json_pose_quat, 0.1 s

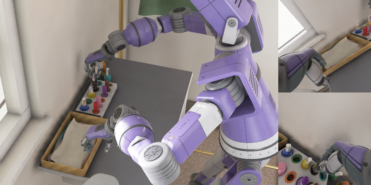R 607 -212 109, 0 0 -100, 100 0 0, 7, tips 16 34 124, 24 57 125, 7 55 125, -10 43 56. L 441 214 119, 1 0 -100, -100 0 -1, 42, tips 15 -18 124, 21 -75 125, 4 -75 125, -12 -76 122. Base. Camera 66 1254 1281, 17 -76 -63, -97 -25 4
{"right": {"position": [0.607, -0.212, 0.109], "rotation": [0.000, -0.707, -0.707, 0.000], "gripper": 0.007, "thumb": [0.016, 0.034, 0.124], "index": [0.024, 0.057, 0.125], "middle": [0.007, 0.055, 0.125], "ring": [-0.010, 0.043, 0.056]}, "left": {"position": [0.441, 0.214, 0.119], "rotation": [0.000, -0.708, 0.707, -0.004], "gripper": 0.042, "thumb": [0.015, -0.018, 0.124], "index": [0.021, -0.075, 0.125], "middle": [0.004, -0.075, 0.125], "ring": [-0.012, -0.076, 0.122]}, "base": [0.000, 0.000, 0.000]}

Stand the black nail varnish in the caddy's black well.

{"right": {"position": [0.607, -0.212, 0.102], "rotation": [-0.001, -0.707, -0.707, 0.000], "gripper": 0.000, "thumb": [0.015, 0.044, 0.121], "index": [0.023, 0.051, 0.123], "middle": [0.006, 0.049, 0.123]}, "left": {"position": [0.441, 0.215, 0.118], "thumb": [0.015, -0.018, 0.125], "index": [0.021, -0.075, 0.126], "ring": [-0.012, -0.075, 0.122]}}
